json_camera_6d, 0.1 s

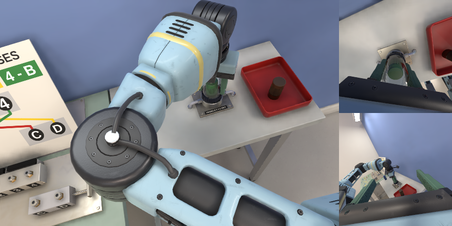R 484 -227 311, -94 -12 33, 30 -78 56, 110. L 114 -69 608, 15 50 85, 94 20 -28, 49. Base. Camera 569, -15 -50 -85
{"right": {"position": [0.484, -0.227, 0.311], "rotation": [-0.191, -0.620, -0.761, 0.297, -0.775, 0.557], "gripper": 0.110}, "left": {"position": [0.114, -0.069, 0.608], "rotation": [0.310, -0.843, 0.440, 0.939, 0.200, -0.279], "gripper": 0.049}, "base": [0.000, 0.000, 0.000]}

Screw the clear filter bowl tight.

{"right": {"position": [0.484, -0.226, 0.311], "rotation": [-0.191, -0.620, -0.761, 0.297, -0.775, 0.557], "gripper": 0.110}, "left": {"position": [0.114, -0.069, 0.608], "rotation": [0.319, -0.844, 0.430, 0.936, 0.211, -0.281], "gripper": 0.036}, "base": [0.000, 0.000, 0.000]}
